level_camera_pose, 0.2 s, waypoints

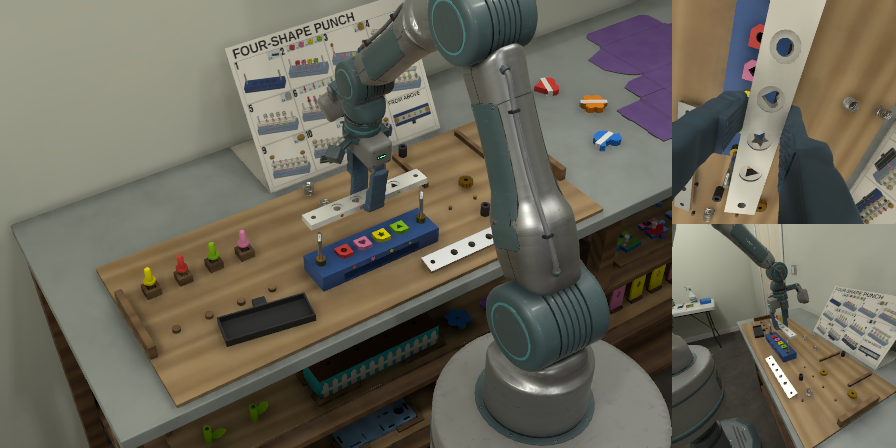R 7 1040 1321, -4 100 7, -51 -8 86, 33. Base. Camera 1174, -2 65 76, 100 4 0
R502760580496600507449492586033 B500500500

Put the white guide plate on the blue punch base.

R503760576496600507450492586024
